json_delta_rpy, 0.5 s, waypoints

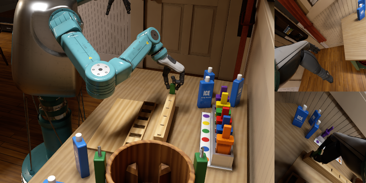R 489 -390 122, 0 0 -100, 85 -52 0, 10, tips 15 27 125, 15 61 126, 6 44 74. L 398 173 304, 0 0 -100, -100 0 0, 96, tips 15 12 123, 21 -106 124, 4 -106 125. Base. Camera 67 -1277 628, 26 84 -48, 96 -29 0

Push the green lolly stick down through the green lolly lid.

{"right": {"position": {"x": -0.1, "y": 0.0, "z": 16.7}, "grip": 0.00, "thumb": {"thumb_x": 1.0, "thumb_y": 13.7, "thumb_z": -4.0}, "index": {"index_x": 2.2, "index_y": -12.7, "index_z": -4.8}, "middle": {"middle_x": 0.0, "middle_y": 0.1, "middle_z": -5.0}}, "left": {"position": {"x": -0.2, "y": 0.1, "z": 0.1}}}
